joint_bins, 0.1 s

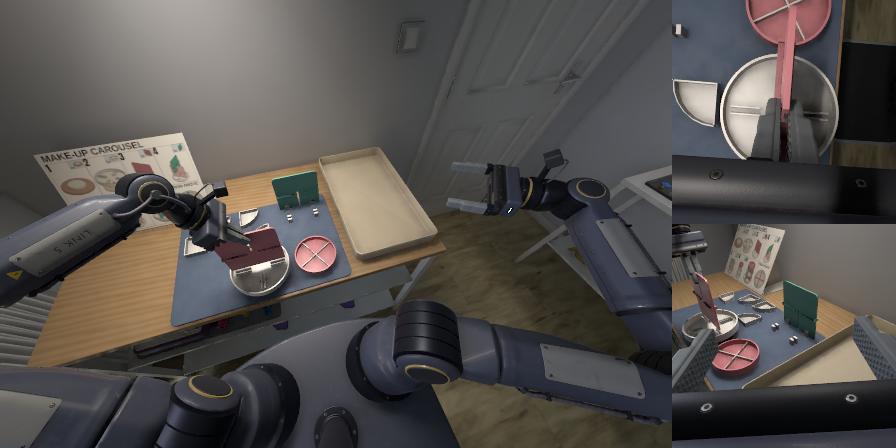R joints -55 -60 -67 101 4 71 98, 323 -405 324, 62 78 -13, 79 -61 6, 110. L joints 49 37 80 108 147 -65 -49, 407 106 207, 0 -47 -88, -100 1 -1, 5. Torso joints 484. Base. Camera 41 -23 689, 56 -18 -81, -30 -95 0

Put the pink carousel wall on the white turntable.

128 128 128 128 128 128 128 255 129 129 127 129 127 129 128 0 128 128 128 128
